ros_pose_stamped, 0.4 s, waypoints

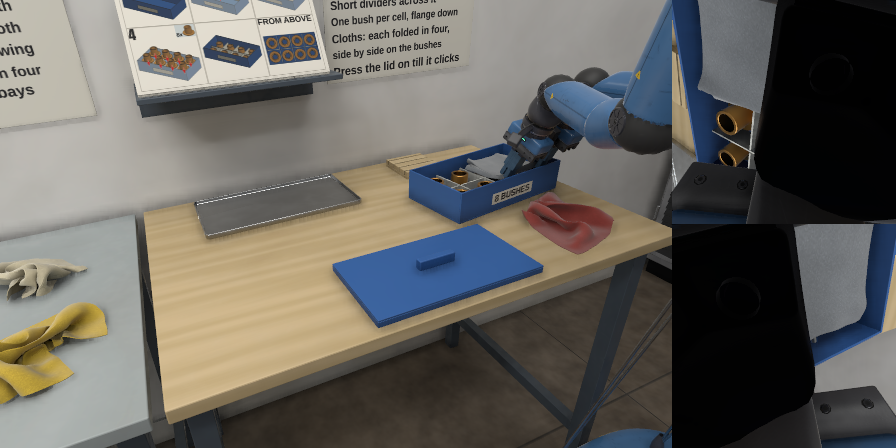R 578 -59 77, 42 7 -91, 90 13 42, 6. L 562 54 78, 42 7 -90, -89 -14 -43, 3. Base. Camera -247 823 500, 83 -31 -47, -38 -92 -5
right_pose: {position: {x: 0.5784, y: -0.0593, z: 0.0773}, orientation: {x: 0.637, y: 0.740, z: 0.164, w: 0.139}}
right_gripper: {position: 0.0063}
left_pose: {position: {x: 0.5617, y: 0.0540, z: 0.0781}, orientation: {x: -0.741, y: 0.635, z: -0.141, w: 0.167}}
left_gripper: {position: 0.0026}
base: {forward: 0.0000, left: 0.0000, turn_left: 0.000}

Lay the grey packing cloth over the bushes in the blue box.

right_pose: {position: {x: 0.5786, y: -0.0593, z: 0.0769}, orientation: {x: 0.637, y: 0.740, z: 0.164, w: 0.139}}
right_gripper: {position: 0.0163}
left_pose: {position: {x: 0.5613, y: 0.0535, z: 0.0778}, orientation: {x: -0.741, y: 0.636, z: -0.141, w: 0.166}}
left_gripper: {position: 0.0136}
base: {forward: 0.0001, left: -0.0001, turn_left: 0.000}
